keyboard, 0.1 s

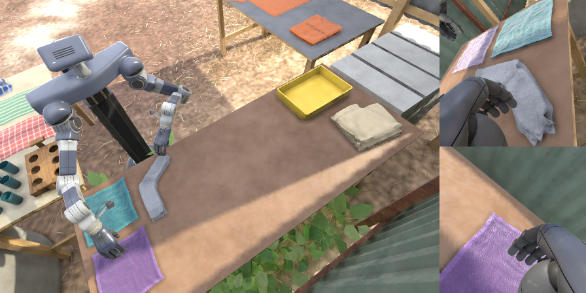R -527 1016 176, 4 100 3, 58 0 -81, 54, tips 15 12 125, 21 82 126, 4 82 126, -13 82 122, -27 84 109. L -423 1072 692, -5 99 -9, 44 11 89, 59, tips 15 -10 124, 21 -84 125, 4 -84 125, -13 -84 121, -28 -86 109. Base. Camera 1959, -8 84 54, 100 9 0

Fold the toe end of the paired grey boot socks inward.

L> a5 f6 s3 x2 ring 0 1 0
